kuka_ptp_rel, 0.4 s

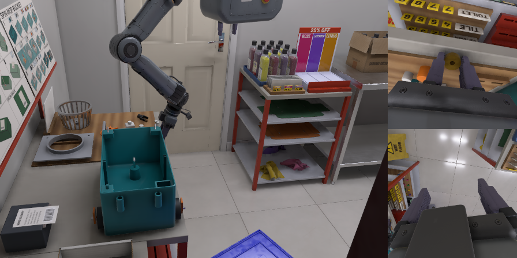R joints 101 49 -118 95 -70 6 135, 502 -329 343, 0 0 -100, 0 -100 0, 94. L joints -9 52 -86 103 36 -67 126, 69 326 19, 13 36 -93, -94 35 0, 31. Torso joints 708. Base. Camera -1148 916 795, 74 -47 -48, -51 -86 4

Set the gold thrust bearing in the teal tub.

R: PTP_REL {A1 -0.05, A2 -0.04, A3 0.01, A4 0.02, A5 0.04, A6 -0.01, A7 0.06}
L: PTP_REL {A1 0.70, A2 1.51, A3 -1.94, A4 2.45, A5 2.88, A6 -0.74, A7 -1.96}
L: GRIP(18.6)
